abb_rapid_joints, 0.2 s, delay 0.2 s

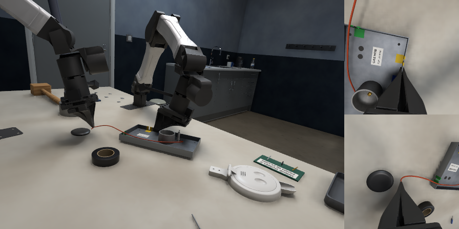R joints 54 -8 134 40 99 97, 215 -61 832, 27 11 -96, 67 70 27, 0. L joints 26 35 87 66 78 42, 341 91 818, -22 -13 -97, -29 96 -6, 1. Camera 727 -393 1061, -53 79 -29, 81 58 10
T_ROB_R: MoveAbsJ [53.7,-8.1,133.9,39.8,99.0,97.4], vmax, fine, tool0;
T_ROB_R: g_MoveTo 0.0;
T_ROB_L: MoveAbsJ [26.0,34.6,87.1,66.5,77.8,41.5], vmax, fine, tool0;
T_ROB_L: g_MoveTo 1.4;

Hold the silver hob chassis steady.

T_ROB_R: MoveAbsJ [58.7,-3.8,135.1,35.0,99.1,105.4], vmax, fine, tool0;
T_ROB_L: g_MoveTo 0.0;
